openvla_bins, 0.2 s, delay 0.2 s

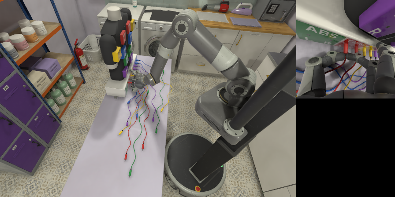R -126 -126 1209, -57 2 82, 14 -98 12, 0, tips 0 -13 157, 30 98 175, 0 10 159, -30 108 170. Base. Camera 887, 3 -64 -76

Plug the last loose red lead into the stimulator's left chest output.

128 128 128 128 128 128 27 128 127 128 128 128 128 128 129 128 128 129 127 128 128 128
